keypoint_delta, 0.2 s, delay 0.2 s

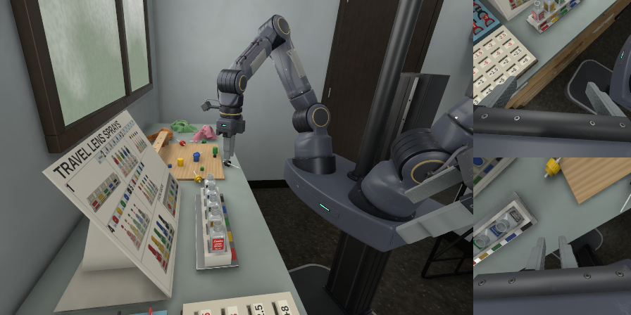R -10 274 715, 0 100 -1, 33 1 94, 20. L 255 174 275, -47 81 37, 62 0 78, 110. Base. Camera 410, 2 37 93, 100 -6 0

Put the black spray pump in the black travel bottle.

R511502623492500504509500495 L500500500500500500500500500 B500500500
